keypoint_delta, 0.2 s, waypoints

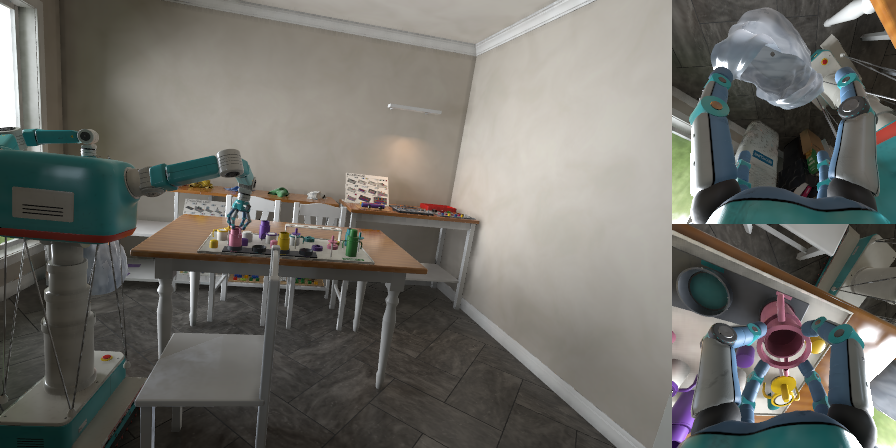R -427 382 1662, -14 99 -10, -96 -11 24, 53, tips 0 -33 122, 33 0 122, 0 33 122, -33 0 122. L -1145 262 1697, 0 100 0, 100 0 10, 126, tips 0 73 123, 73 0 123, 0 -73 123, -73 0 123. Base. Camera 509, 2 19 98, 99 -12 0

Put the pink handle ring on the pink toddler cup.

R500504500486498503514502496t500522491i469500486m500469486r531500486 L500500500 B500500500
